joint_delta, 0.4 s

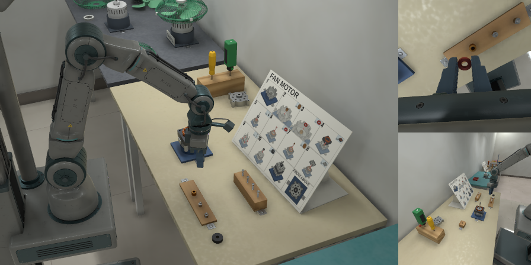R joints 4 11 3 120 -1 49 19, 457 -12 136, 0 0 -100, -34 -94 0, 18. Torso joints 402. Base. Camera 184 -1167 1112, 18 79 -59, 97 -23 -1

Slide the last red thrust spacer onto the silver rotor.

R403497549438492567649482 B500500500
